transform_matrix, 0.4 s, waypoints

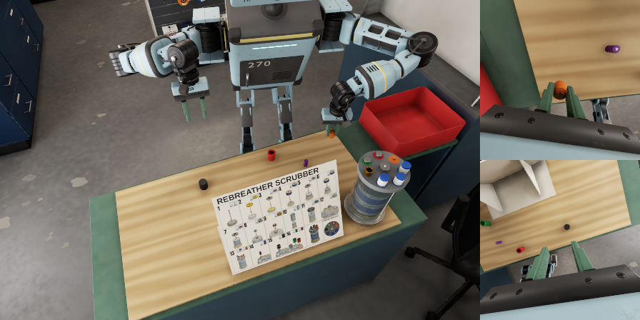R 450 -307 367, 25 3 -97, 13 -99 0, 44. L 357 223 114, 0 0 -100, -12 -99 0, 23. Base. Camera 1232 -197 1084, -63 2 -78, 9 99 -5
right matrix: 0.959 0.130 0.251 0.450 0.126 -0.991 0.035 -0.307 0.254 -0.002 -0.967 0.367; gripper: 0.044
left matrix: 0.992 -0.124 -0.004 0.357 -0.124 -0.992 -0.004 0.223 -0.004 0.004 -1.000 0.114; gripper: 0.023
base: 0.000 0.000 0.000

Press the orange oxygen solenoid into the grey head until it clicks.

right matrix: 0.959 0.130 0.251 0.451 0.126 -0.991 0.034 -0.307 0.254 -0.001 -0.967 0.367
left matrix: 0.938 0.348 -0.006 0.449 0.348 -0.938 0.000 0.254 -0.006 -0.002 -1.000 0.216; gripper: 0.014
